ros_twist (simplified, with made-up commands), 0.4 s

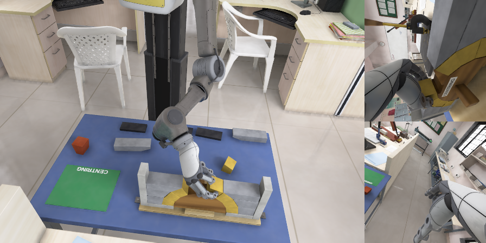R 488 -376 495, 0 0 -100, 100 0 0, 104, tips 9 -10 133, 25 112 135, 7 113 135, -11 113 131. L 666 531 135, -21 73 -65, -96 -29 -2, 42, tips 14 -20 134, 26 -79 135, 7 -79 135, -11 -47 60. Base. Camera 1141 606 799, -70 -27 -66, -39 92 4

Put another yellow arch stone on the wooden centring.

right_twist: {linear: {x: 0.000, y: 0.000, z: 0.000}, angular: {x: 0.00, y: 0.00, z: 0.00}}
right_gripper: {position: 0.104}
right_thumb: {thumb_x: 0.000, thumb_y: 0.000, thumb_z: 0.000}
right_index: {index_x: 0.000, index_y: 0.000, index_z: 0.000}
right_middle: {middle_x: 0.000, middle_y: 0.000, middle_z: 0.000}
right_ring: {ring_x: 0.000, ring_y: 0.000, ring_z: 0.000}
left_twist: {linear: {x: -0.001, y: 0.004, z: -0.002}, angular: {x: 0.00, y: 0.00, z: 0.00}}
left_gripper: {position: 0.043}
left_thumb: {thumb_x: -0.003, thumb_y: 0.061, thumb_z: 0.013}
left_index: {index_x: 0.003, index_y: -0.031, index_z: 0.006}
left_middle: {middle_x: 0.002, middle_y: -0.032, middle_z: 0.009}
left_ring: {ring_x: 0.000, ring_y: 0.000, ring_z: 0.000}
cmd_vel: {linear: {x: 0.000, y: 0.000}, angular: {z: 0.000}}
